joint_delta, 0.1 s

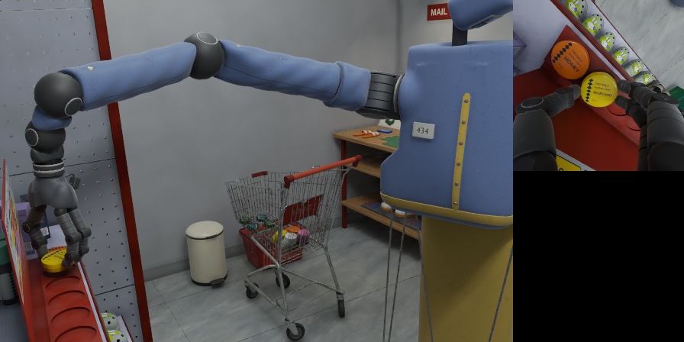R joints 112 30 -130 50 -75 29 -1, 1016 -506 1153, 8 -3 -100, -34 94 -6, 59, tips 0 -41 177, 15 40 178, -15 41 178. Torso joints 776. Base. Camera 1403 477 1589, -70 -66 -28, -67 74 -6

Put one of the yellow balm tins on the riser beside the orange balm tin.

R496503503503504497500485t500512498i500490499m500490499 B500500500
